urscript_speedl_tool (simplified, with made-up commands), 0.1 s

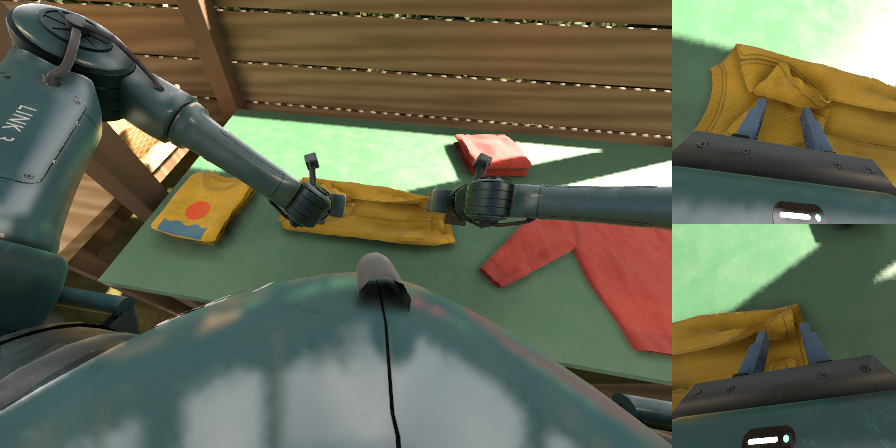R 266 435 369, 10 78 61, 99 0 -16, 44. L -25 438 386, 11 73 68, 99 1 -17, 48. Base. Head 9 54. Camera 473, 0 81 58, 100 0 0

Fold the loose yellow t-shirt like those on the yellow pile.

right: speedl(in_tool([-0.006, 0.009, -0.051, 0.04, -0.49, 0.04]), a=5)
right: rq_move(153)
left: speedl(in_tool([-0.004, -0.002, -0.038, -0.01, -0.45, 0.00]), a=5)
left: rq_move(144)
set_base([0.000, 0.000, 0.00])
set_head([0.00, 0.00])
